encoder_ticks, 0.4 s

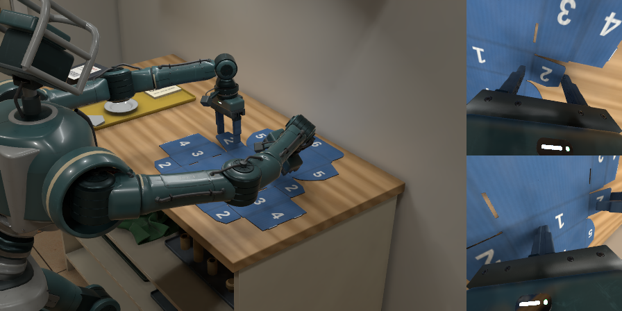R joints 82 18 -82 46 112 -73 24, 625 -63 17, 1 57 -82, 2 82 57, 0. L joints 85 11 -74 41 79 -95 28, 628 133 38, 0 -7 -100, 2 100 -7, 73. Torso joints 258. Base. Camera -379 -1295 964, 51 71 -50, 81 -58 0
2984,2249,1115,2568,3327,1216,2317,0,3020,2178,1209,2519,2944,968,2365,73,258,0,0,2048

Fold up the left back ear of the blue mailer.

2977,2239,1112,2553,3326,1217,2309,0,3055,2121,1249,2472,2969,952,2376,71,257,0,0,2048
